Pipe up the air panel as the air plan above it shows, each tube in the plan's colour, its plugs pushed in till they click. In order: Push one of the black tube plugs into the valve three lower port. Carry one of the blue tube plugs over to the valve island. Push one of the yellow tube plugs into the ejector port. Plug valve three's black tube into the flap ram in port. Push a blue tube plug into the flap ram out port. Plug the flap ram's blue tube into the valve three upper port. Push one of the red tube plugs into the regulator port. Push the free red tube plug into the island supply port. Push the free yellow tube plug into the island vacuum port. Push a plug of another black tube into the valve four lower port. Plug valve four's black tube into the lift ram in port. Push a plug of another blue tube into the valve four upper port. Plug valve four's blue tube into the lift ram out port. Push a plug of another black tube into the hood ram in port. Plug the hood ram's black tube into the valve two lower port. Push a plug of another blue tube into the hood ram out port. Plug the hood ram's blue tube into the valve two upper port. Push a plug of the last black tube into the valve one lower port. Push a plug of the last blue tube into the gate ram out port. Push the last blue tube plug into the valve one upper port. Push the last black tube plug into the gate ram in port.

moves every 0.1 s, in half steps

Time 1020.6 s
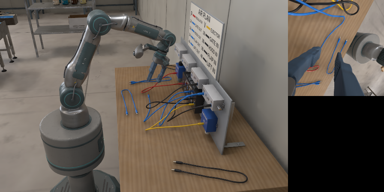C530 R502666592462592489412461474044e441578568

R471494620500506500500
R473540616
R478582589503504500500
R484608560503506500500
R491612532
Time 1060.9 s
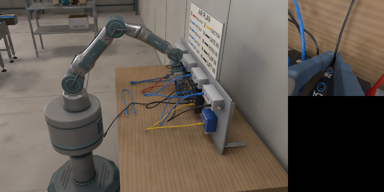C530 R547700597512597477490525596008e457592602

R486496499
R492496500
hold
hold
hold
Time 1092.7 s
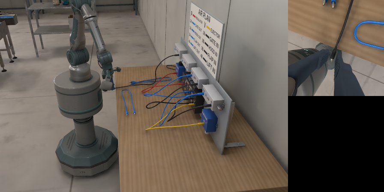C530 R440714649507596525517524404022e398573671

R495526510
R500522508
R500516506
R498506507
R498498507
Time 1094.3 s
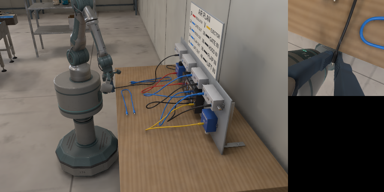C530 R440719651507596525517524404011e401574668

R489500499
R482500500499500501500
R479502500
R477502499
R480502499
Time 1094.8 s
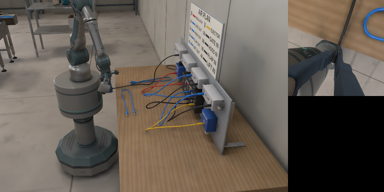C530 R435719650507597525517524404011e400574668

R486500499
R492500500500500500510
hold
hold
hold
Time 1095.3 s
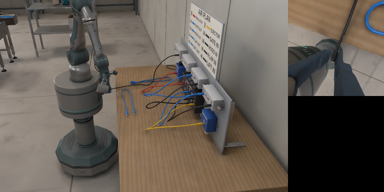C530 R433720650507597525517524404021e399574668

hold
R499498499
R500498497
R507496499498500504500
R515494502497498508500
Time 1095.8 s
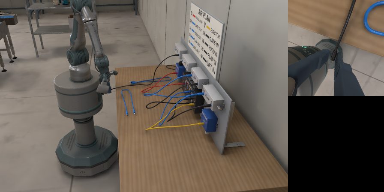C530 R434720649506597525517523404021e400574668

R522494504498496510500
R522494504498496510500
R517494504498498507500
R508494503
R503496503
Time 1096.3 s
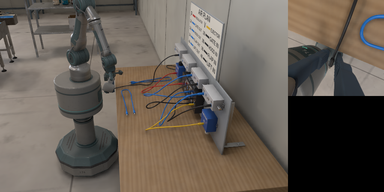C530 R439719650498597523517523404021e404575669

R501498501500500500500
hold
hold
R500498503502502493500
R501496504502502487500
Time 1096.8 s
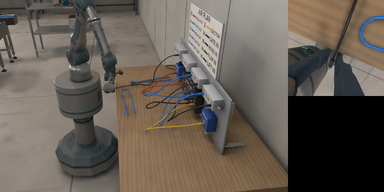C530 R440719650499597524517523404021e404575668

R500496503502502485500
R500496503501502486500
R500498503
R500498506
hold
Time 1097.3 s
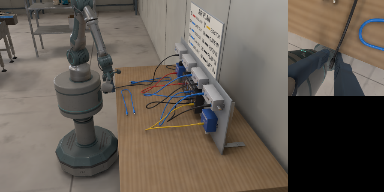C530 R440719651508597524518523404021e401574669

hold
R497496503500500500480
hold
hold
hold
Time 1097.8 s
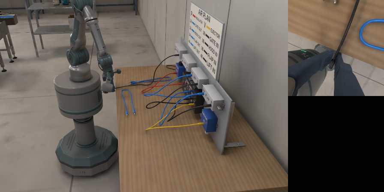C530 R440718651508597525518523404011e401574669

hold
hold
hold
R497494500
R494486500
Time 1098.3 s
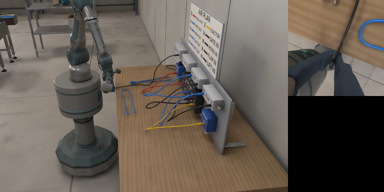C530 R440718651508597525518523404010e400574669

R494474500
R494464503
R497462503
R499466501
R499480501
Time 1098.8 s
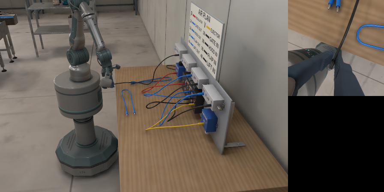C530 R439709651508597524518523404010e394571675

hold
hold
R506478500
R511454501500498500500
R520428501497490503500
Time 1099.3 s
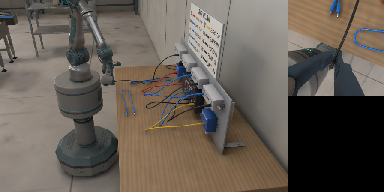C530 R441703651507597524519523405010e392570678

R526410499497484506500
R534398493495478507500
R542394489494472508500
R549396483493462507500
R555400477490452504500
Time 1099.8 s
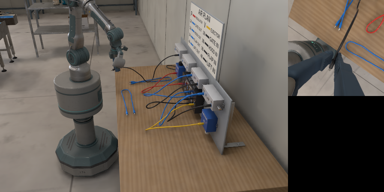C530 R453676647496598518544518412010e387569686

R558410472490440501500
R560422471490432501500
R560434468492428500500
R560440468493426498500
R563448465493426498500
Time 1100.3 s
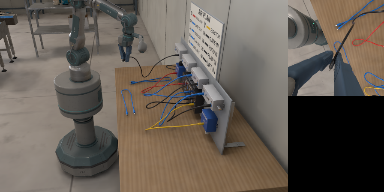C530 R469657639489599504589512455010e395570683

R569456463493428498500
R573468461494428500500
R572478460493428501500
R570488461492428500500
R569496463492428500500
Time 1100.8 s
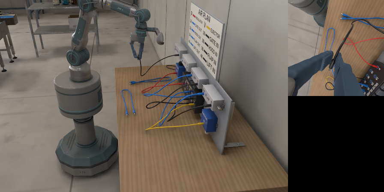C530 R489651628490599491597512521010e410575677

R570506461492428500500
R573516459493426498500
R577528460493426498500
R578538462492428497500
R580552463490428495500
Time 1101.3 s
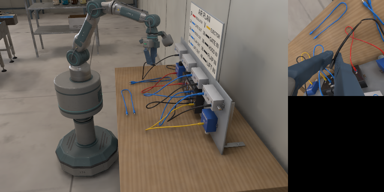C530 R510658617501598481562515577010e423582671

R578560464489428494500
R577570466490430492500
R577578466492434491500
R571584463495440491500
R563588462496446493500
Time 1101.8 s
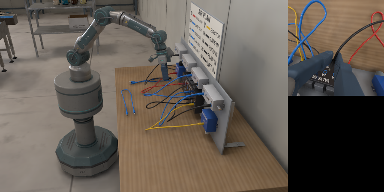C530 R531679607519596480507519598010e435593663

R552586462496456493500
R544582466496466493500
R538568474499478496500
R533554483500488497500
R529536493499494499500
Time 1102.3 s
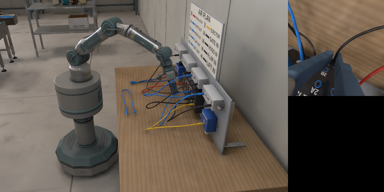C530 R543699599526595485484520597010e445607654

R520522498499496499500
R510508502
R501502501
hold
hold
R500496500
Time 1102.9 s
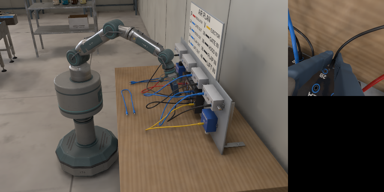C530 R545701599527595484483520596010e448610653

R503496497
R504496496
R504496496
R504496496
R507496496
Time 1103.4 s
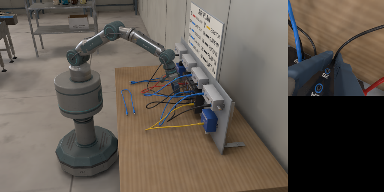C530 R547701598527595485483520596010e449612653

R507496496
R504496496
R503496497
R503498500
R503498503
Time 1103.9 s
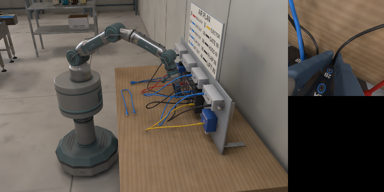C530 R549701597527595485483520596010e450615652

R503500503
R503500503
R501500501
R501498501
R501498501
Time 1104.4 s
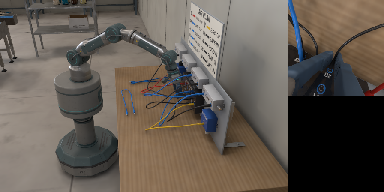C530 R550702597527595485483520596010e451616652

R503500503
R503500503
R496496501
hold
hold
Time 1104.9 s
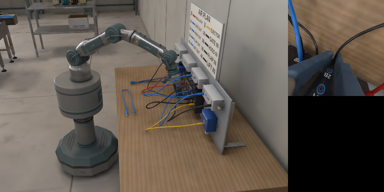C530 R550702597527595485483520596010e451616652

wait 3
R503494503
R506494503
R508494503
hold
R511494503
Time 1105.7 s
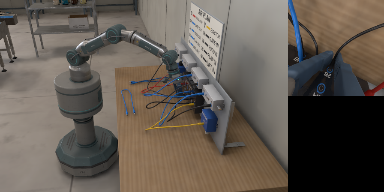C530 R550702597526595485483520596010e452617652

R507494502
hold
hold
R510494502
R513494502
R514494504
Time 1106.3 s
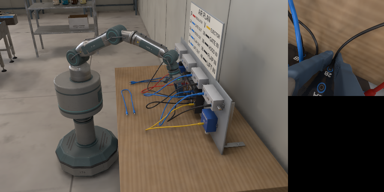C530 R551702597526595485483520596010e453618651

R515494502
R520494504
R522494504
R522496504
R525496504
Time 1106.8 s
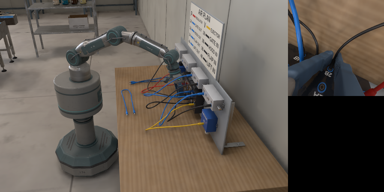C530 R551701597525596485483520597010e454620651

R529496506
R531496504
R529496506
hold
hold
